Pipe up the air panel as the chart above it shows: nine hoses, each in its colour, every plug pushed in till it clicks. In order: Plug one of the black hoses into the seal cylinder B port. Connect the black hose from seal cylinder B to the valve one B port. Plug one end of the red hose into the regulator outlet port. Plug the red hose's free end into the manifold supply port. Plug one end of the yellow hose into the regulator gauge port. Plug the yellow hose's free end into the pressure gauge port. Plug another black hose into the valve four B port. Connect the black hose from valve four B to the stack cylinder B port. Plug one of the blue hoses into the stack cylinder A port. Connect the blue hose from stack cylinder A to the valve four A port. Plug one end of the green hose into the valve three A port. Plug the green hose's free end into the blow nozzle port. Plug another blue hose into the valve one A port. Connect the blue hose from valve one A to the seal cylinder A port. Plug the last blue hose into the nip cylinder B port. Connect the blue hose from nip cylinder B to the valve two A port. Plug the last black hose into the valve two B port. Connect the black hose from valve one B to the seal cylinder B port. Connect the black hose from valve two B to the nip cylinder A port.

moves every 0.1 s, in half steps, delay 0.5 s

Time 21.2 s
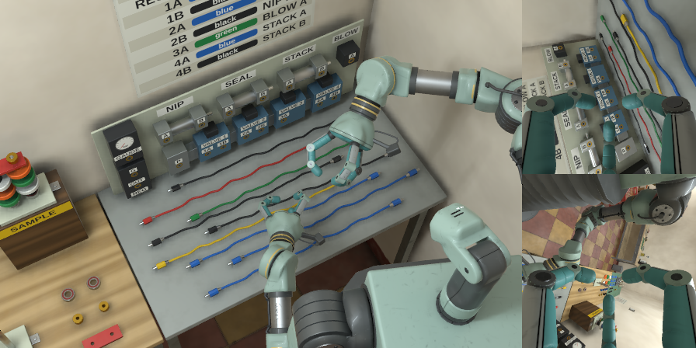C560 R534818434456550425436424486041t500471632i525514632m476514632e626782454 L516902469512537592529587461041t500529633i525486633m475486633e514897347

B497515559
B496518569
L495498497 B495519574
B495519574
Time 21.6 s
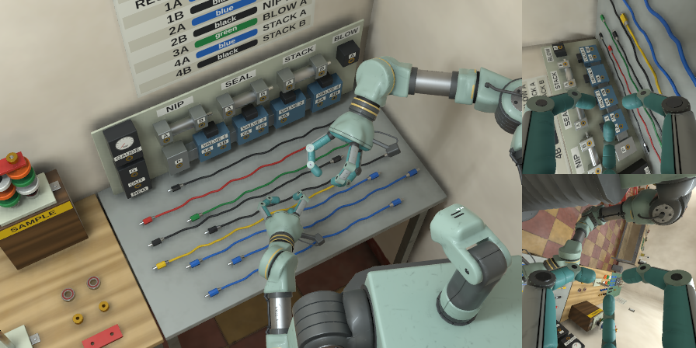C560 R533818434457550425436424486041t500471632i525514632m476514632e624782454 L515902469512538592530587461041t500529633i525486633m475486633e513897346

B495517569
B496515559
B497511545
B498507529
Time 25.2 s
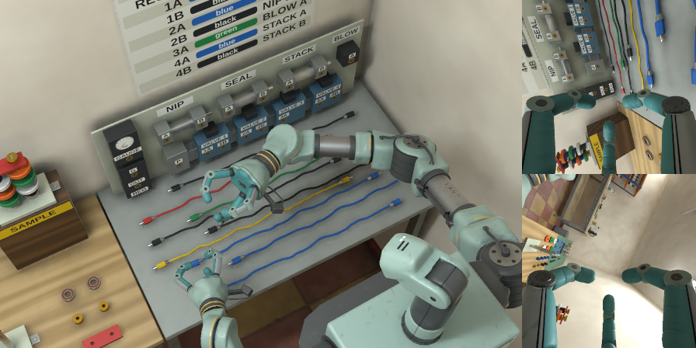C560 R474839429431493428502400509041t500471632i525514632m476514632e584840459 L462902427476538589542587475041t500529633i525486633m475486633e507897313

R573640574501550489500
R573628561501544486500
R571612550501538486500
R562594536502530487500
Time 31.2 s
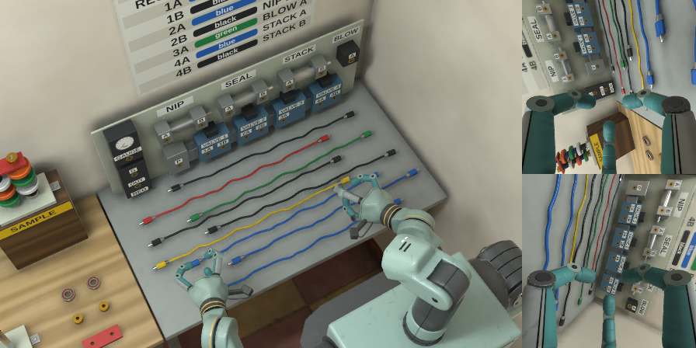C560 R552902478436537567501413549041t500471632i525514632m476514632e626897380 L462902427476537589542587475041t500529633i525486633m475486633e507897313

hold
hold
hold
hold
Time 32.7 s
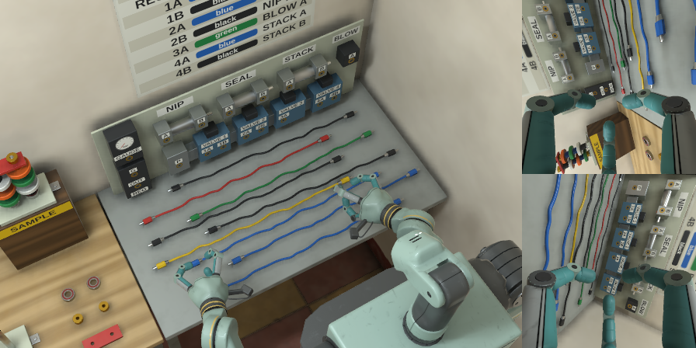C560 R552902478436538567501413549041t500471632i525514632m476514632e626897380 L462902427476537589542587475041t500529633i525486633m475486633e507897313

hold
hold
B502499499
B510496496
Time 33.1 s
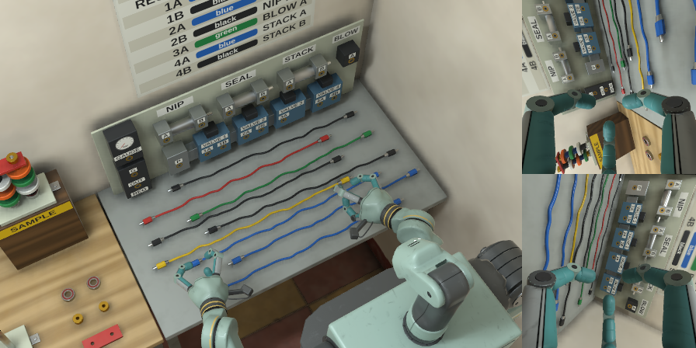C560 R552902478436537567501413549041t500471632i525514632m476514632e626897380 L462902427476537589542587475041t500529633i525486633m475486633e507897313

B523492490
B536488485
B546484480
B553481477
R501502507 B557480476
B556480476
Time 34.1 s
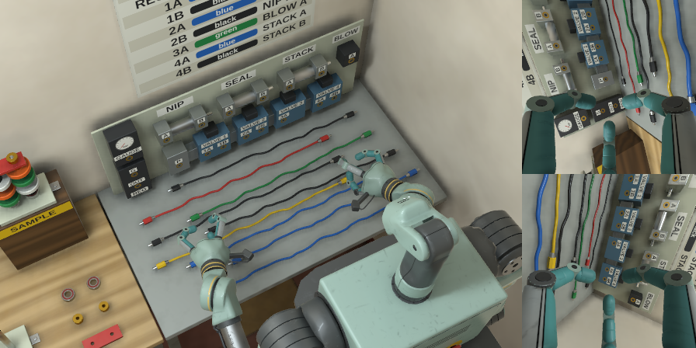C560 R556903500441538571504413549041t500471632i525514632m476514632e624897396 L464903456481538591541587472041t500529633i525486633m475486633e502897336

hold
hold
hold
hold
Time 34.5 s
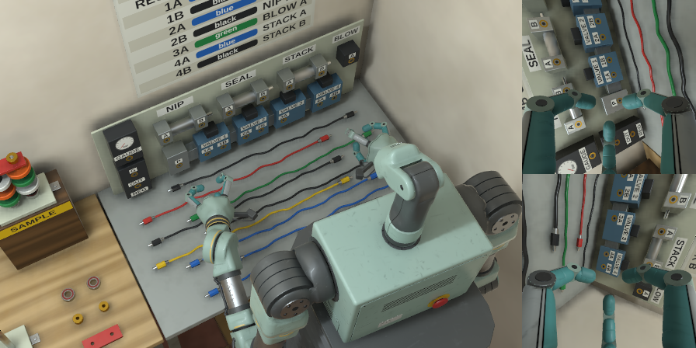C560 R563903522445538574507413549041t500471632i525514632m476514632e624897413 L467903482487538592539587470041t500529633i525486633m475486633e499897361

hold
hold
hold
hold
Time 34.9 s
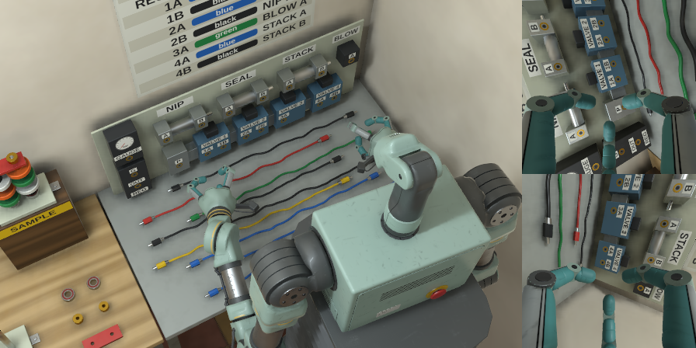C560 R564902524445537575507413549041t500471632i525514632m476514632e625897418 L468902486487537592539587470041t500529633i525486633m475486633e498897367

hold
hold
hold
hold
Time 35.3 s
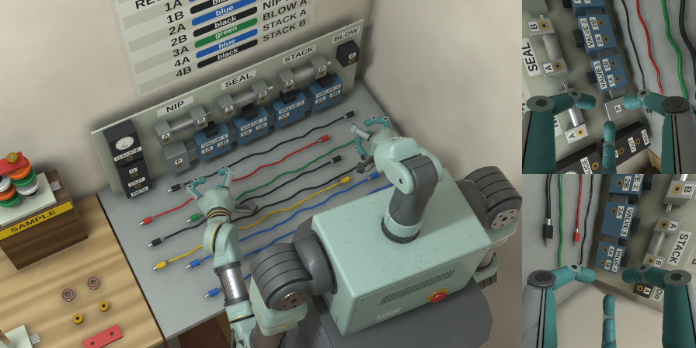C560 R563903525446538575507413549041t500471632i525514632m476514632e624897418 L468903486487538592539587470041t500529633i525486633m475486633e498897367

hold
R500500504497500497500
R502504512492498493500
R500510526484496485500
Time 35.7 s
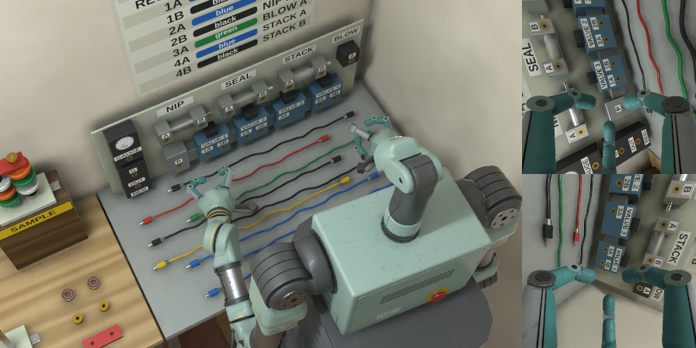C560 R564902524446537575507413549041t500471632i525514632m476514632e624897418 L468902486487537592539587470041t500529633i525486633m475486633e498897367

R501516539479496478500
R499520549473494472500
R500524554470494468500
R501524556469494466500
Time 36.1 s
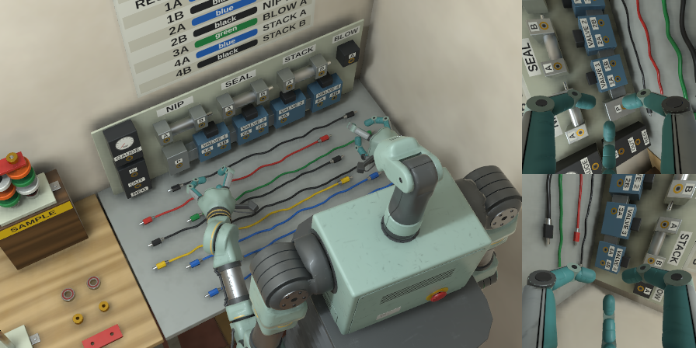C560 R563903525446538575507413549041t500471632i525514632m476514632e624897418 L468902486487538592539587470041t500529633i525486633m475486633e498897367

R501526556467494465500
R502524559467494465500
R500524558466494467500
R500524558466494467500
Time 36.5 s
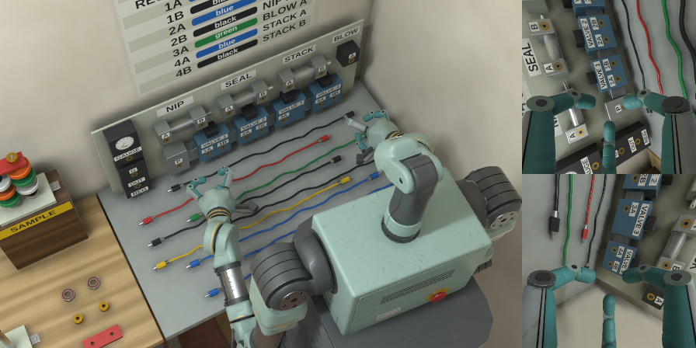C560 R563906531449553568496420559041t500471632i525514632m476514632e623896428 L468902486487538592539587470041t500529633i525486633m475486633e498897367

R500526558466494467500
R499530562467494465500
R500534565469494466500
R498542568470494468500
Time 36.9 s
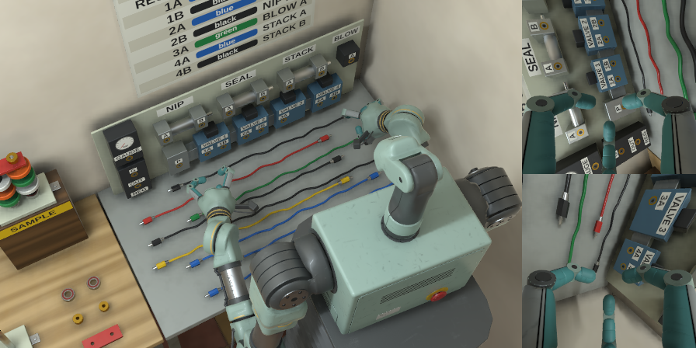C560 R564911540459573555479434572041t500471632i525514632m476514632e619893446 L468902486487538592539587470041t500529633i525486633m475486633e498897367

R500548569473494472500
R499546560477496478500
R501536546483498482500
R502522527
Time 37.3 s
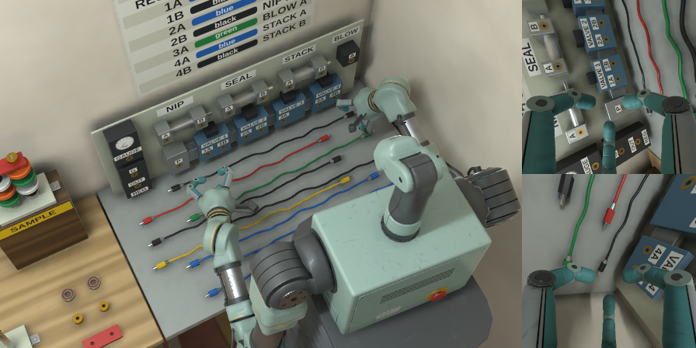C560 R564917550473588539466454582041t500471632i525514632m476514632e612885464 L468902486487538592539587470041t500529633i525486633m475486633e498897367

hold
hold
hold
hold
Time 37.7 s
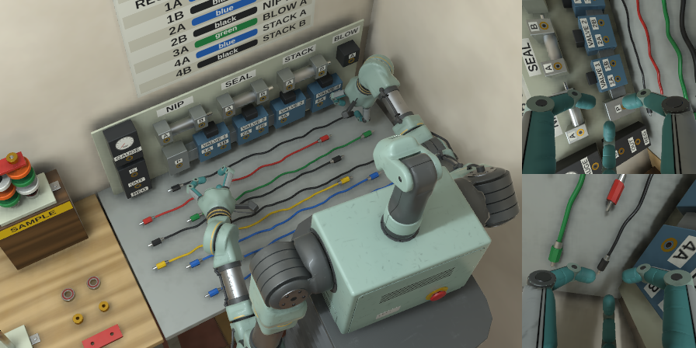C560 R564925560486596524458472586041t500471632i525514632m476514632e602873480 L468902486487538592539587470041t500529633i525486633m475486633e498897367

hold
R501506496
R502516494
R503532493
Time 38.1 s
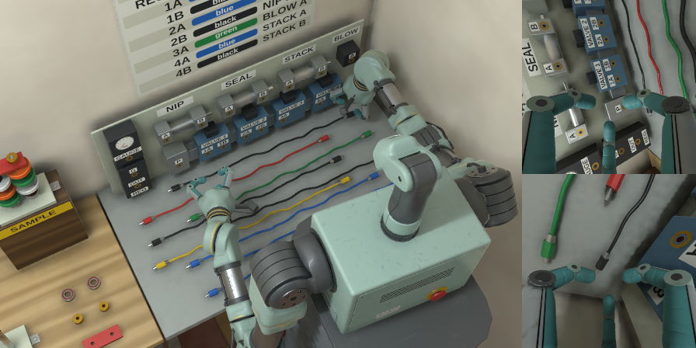C560 R564927563489597521457476587041t500471632i525514632m476514632e599867485 L468902486487537592539587470041t500529633i525486633m475486633e498897367

R503542493
R502542494
R501536496
R501524498
R501516496
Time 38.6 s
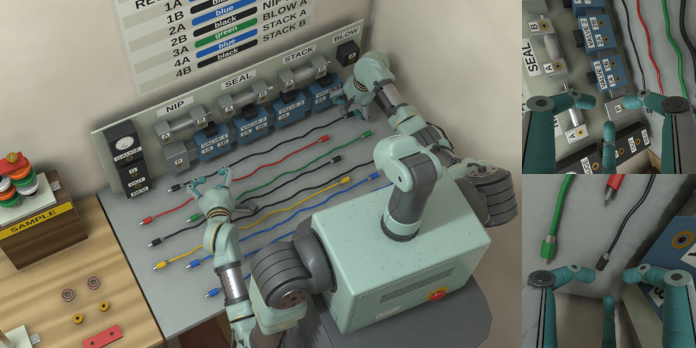C560 R564928563489597521457476587041t500471632i525514632m476514632e599867485 L468902486487538592539587470041t500529633i525486633m475486633e498897367

hold
R501502496
hold
R501498498500498500500t500505500i497498500m503498500
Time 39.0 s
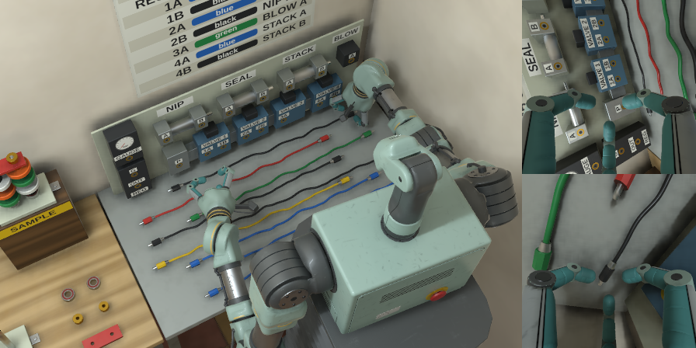C560 R565935562489597521457476587041t500471632i525514632m476514632e598867485 L468902486487537592539587470041t500529633i525486633m475486633e498897367

Rt500513500i490495500m510494500
Ri490495500
Rt500510500i490494500m510494500
Rt500508500i491495500m509495500
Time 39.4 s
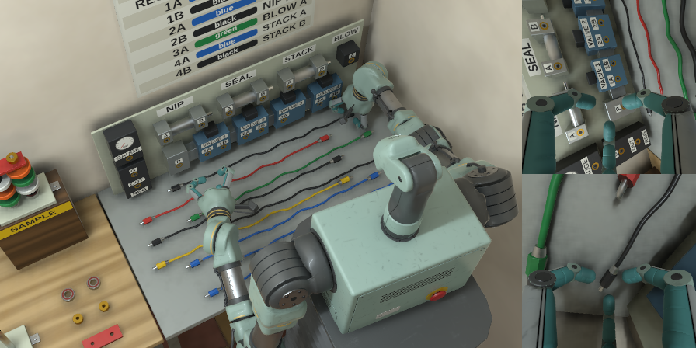C560 R565938562489597521457476587041t500471632i525514632m476514632e598867485 L468902486487537592539587470041t500529633i525486633m475486633e498897367

Rt500495500i501500500m504498500
Rm504497500
Rt500503496i495495495m504497496
R501498496t500509495i489493493m508495493
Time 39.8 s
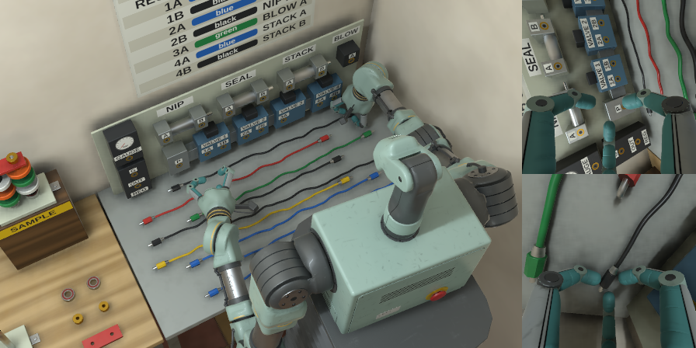C560 R565938562489597521456476587024t500481633i518510633m482510633e598867486 L468902486487538592539587470041t500529633i525486633m475486633e498897367

Rt500512494i485491491m511494491
Rt500508496i493493495m505496496
Ri497493497
R501498496i500493499m501497499
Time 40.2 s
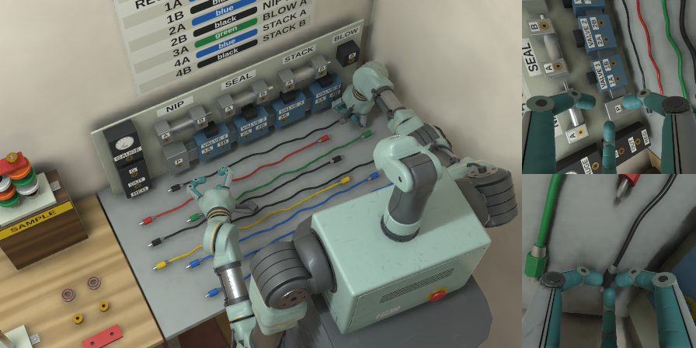C560 R565938562489597521456476587016t500482634i514509634m488507633e598867486 L468902486487537592539587470041t500529633i525486633m475486633e498897367

R501500496i500493498
R501502496
Rt500509494i499491497
R502504494t500510493i498490496m502497498
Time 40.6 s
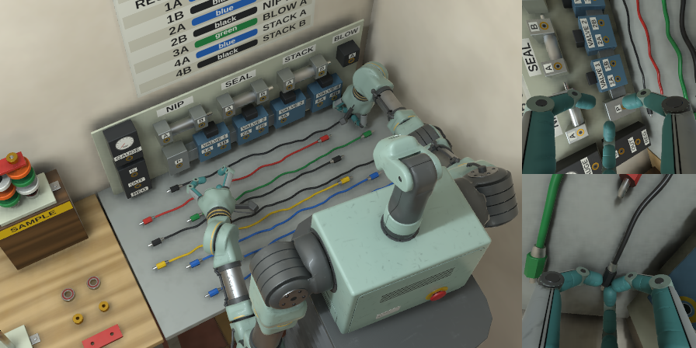C560 R565938562489597521456476587009t500482633i507509630m494505629e598867486 L468902486487538592539587470041t500529633i525486633m475486633e498897367

Rt500511492i497489495m503496498
Rt500512492m503495498
Ri497488495
R502502494
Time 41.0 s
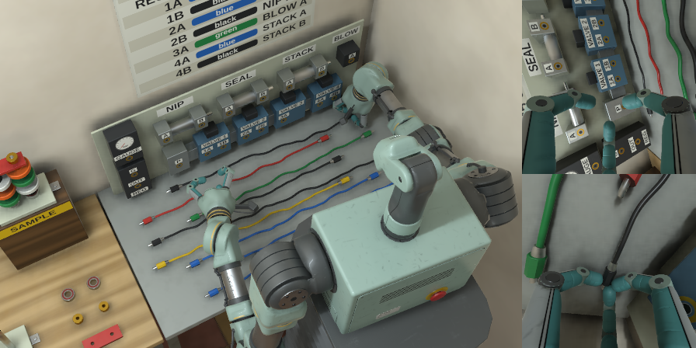C560 R565938562489597521456476587009t500482633i507509630m494504629e598867486 L468902486487537592539587470041t500529633i525486633m475486633e498897367

R502494494
R502484494
R502466490t500512491i498488495m502496499
R501448487502500501500t500511491i500489496m500498500
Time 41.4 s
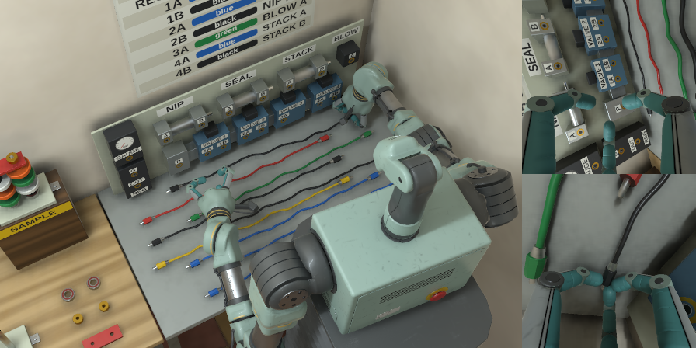C560 R565938562488597521456476587009t500482633i507509630m494504629e598867486 L468902486487537592539587470041t500529633i525486633m475486633e498897367

R499436470504498501500t500510493i501490498m498500502
R499432450506496502500
R497438421507494505500t500511492
R496448397509492506500t500512491i498488495m500499501
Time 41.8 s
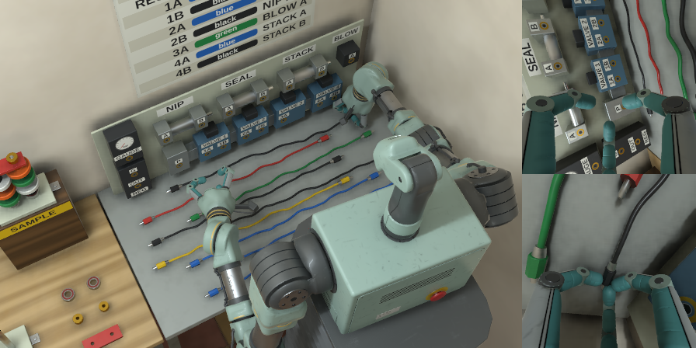C560 R565938562489597521456476587008t500482633i508508631m494503629e598867485 L468902486487538592539587470041t500529633i525486633m475486633e498897367

R493460374510490506500i495487492m505499495
R490466360512490507500i492485489m507498495
R488470353513490510500i490485488m505499496
R490472354513490510500t500508495
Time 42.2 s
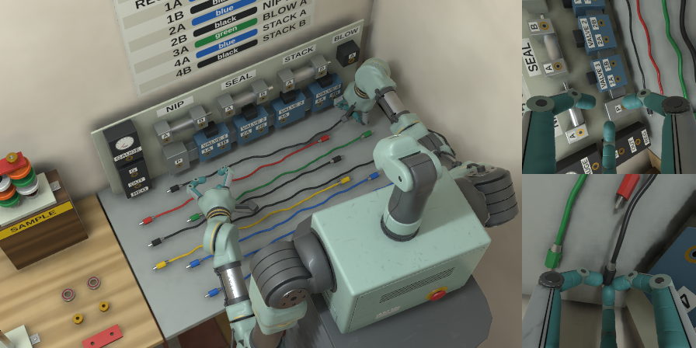C560 R565930559488597523456474586009t500482633i509509632m493503630e601872481 L468902486487537592539587470041t500529633i525486633m475486633e498897367

R491474367511490509500m501500500
R491478384510490506500
R493482411507492505500
R496488436505494504500i489485487
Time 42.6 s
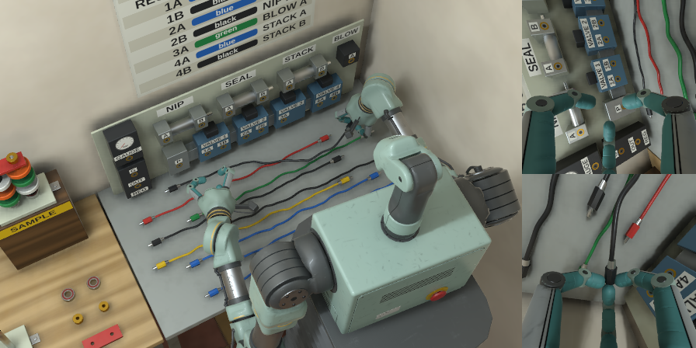C560 R564923541484595527452468582008t500485630i513510635m496502627e606884465 L468902486487537592539587470041t500529633i525486633m475486633e498897367

R498492462
hold
hold
Ri489484486m500501501
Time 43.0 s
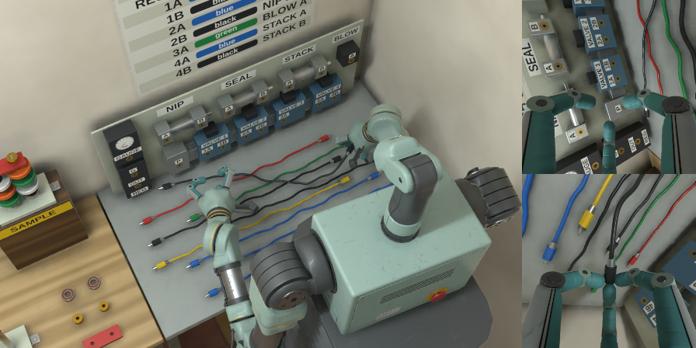C560 R562918519477592533450460577007t500485631i513509635m497502627e611893447 L468902486487537592539587470041t500529633i525486633m475486633e498897367

hold
hold
R497494497503500503500
R492492493505500509500t500508495i488484485
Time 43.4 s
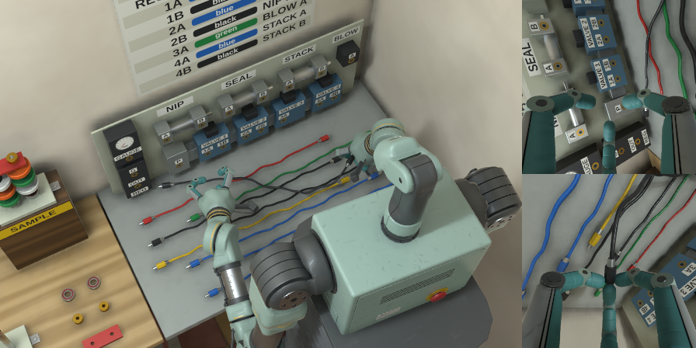C560 R561917511475590535449457575007t500485631i513509635m497502627e612895440 L468902486487537592539587470041t500529633i525486633m475486633e498897367

R481486488510500517500
R473482482514502525500
R464476477519502533500
R457472472523504539500
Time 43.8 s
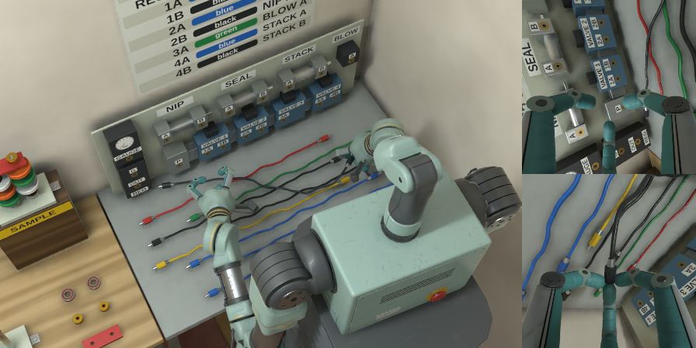C560 R561917511475591534449458575008t500484631i513509634m497502627e612895440 L468902486487537592539587470041t500529633i525486633m475486633e498897367

R454470470525504545500
R449468471527504545500
R449468471527504545500
R449470471527504545500i487485484m499501501
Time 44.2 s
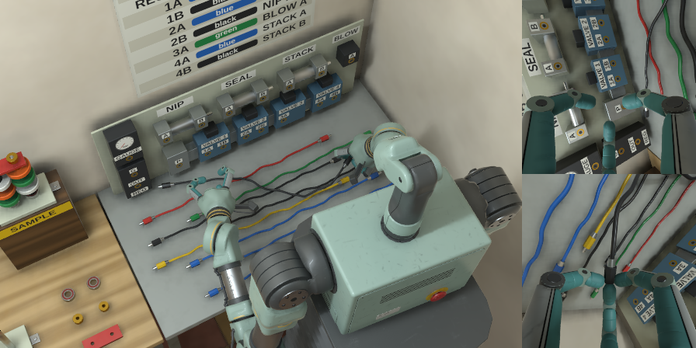C560 R558916510469587538452451573008t500484631i513509634m497502627e614896437 L468902486487537592539587470041t500529633i525486633m475486633e498897367

R455472473524502542500
R460476477521502539500
R469480481516502530500
R477484487513502522500
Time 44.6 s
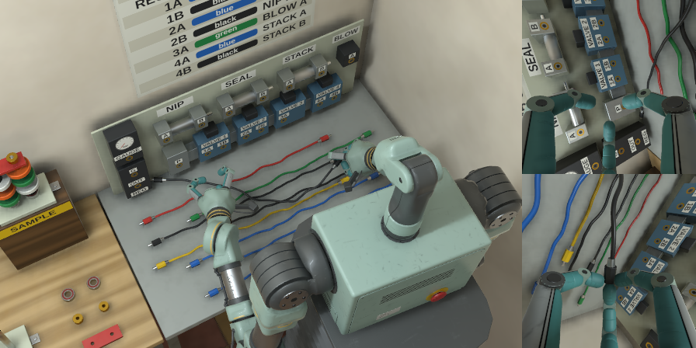C560 R550911506452572549467433566008t500484631i513509634m497502627e618897426 L468902486487537592539587470041t500529633i525486633m475486633e498897367

hold
Ri490486487
hold
hold
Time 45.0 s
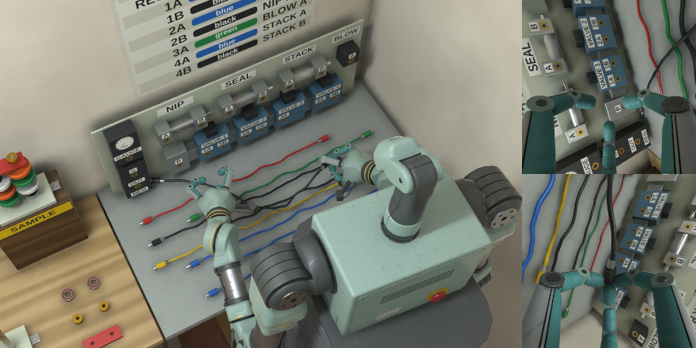C560 R542906502438552558485419557008t500483632i512509633m497503627e620897415 L468902486487537592539587470041t500529633i525486633m475486633e498897367

hold
hold
Ri490486489m500500502 B493499492
B480496477
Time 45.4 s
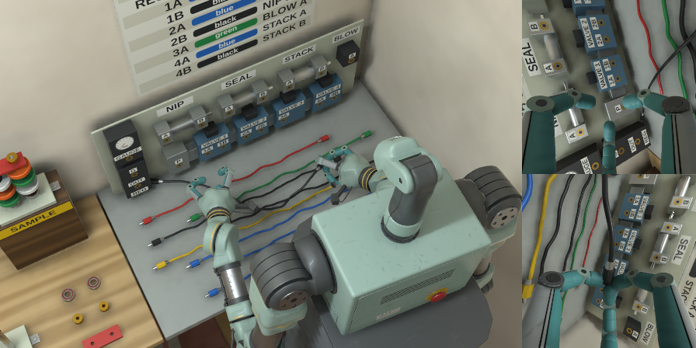C560 R539904501434543562494415552008t500483633i511508631m496503627e620897411 L468902486487537592539587470041t500529633i525486633m475486633e498897367

B463493458
B450492444
B443491437
B444491437
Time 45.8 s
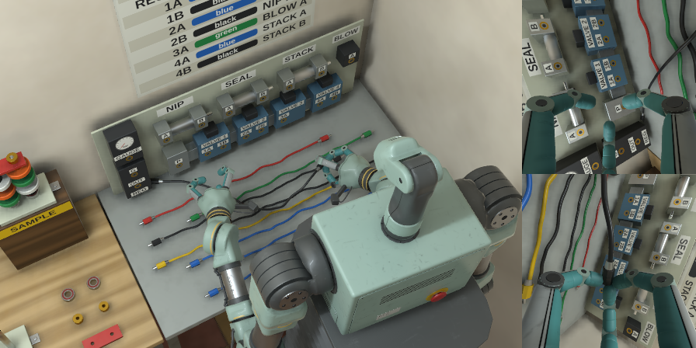C560 R539904501434543562494415552008t500482633i511508631m496503627e620897411 L468902486487537592539587470041t500529633i525486633m475486633e498897367

B453492446
B467495461
Rt500511492i491487489m498500502 B484498481
hold
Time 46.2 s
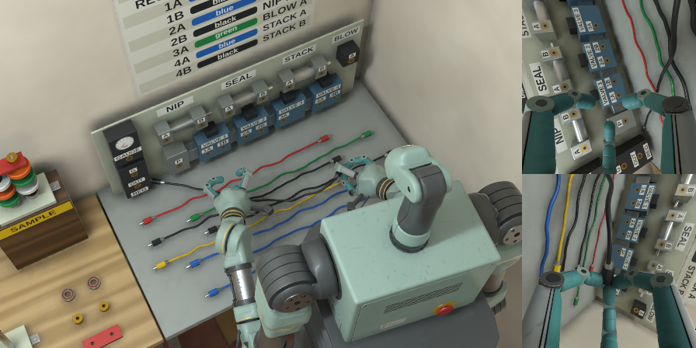C560 R556905493440543567499415553007t500482633i511508631m497502628e629897394 L483903485497538593536587466041t500529633i525486633m475486633e503896362

hold
hold
hold
hold
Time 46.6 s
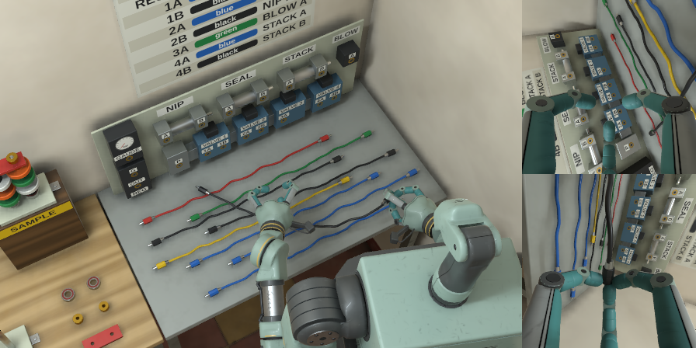C560 R583904473451542576507415552007t500482633i511508631m497502628e639897368 L511901476510537592530588462041t500529633i525486633m475486633e509897356

hold
Ri492487490
hold
hold
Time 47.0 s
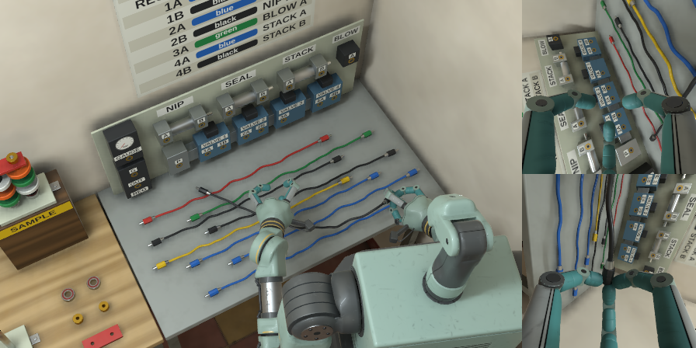C560 R583905475452543576507415553008t500482633i511508631m496502628e639897367 L510903479511538592530587460041t500529633i525486633m475486633e509897356

hold
hold
hold
hold
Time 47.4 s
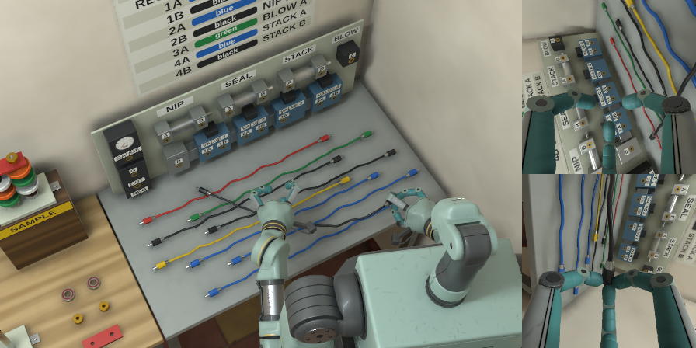C560 R584904473452543576507415552008t500482633i511508631m496502628e639897366 L511902477511537592530587461041t500529633i525486633m475486633e509897355

hold
hold
R493496505498496498500 Lt500496500i498501500m502501500
R485492510497490494500 Lt500494500i495502500m505502500
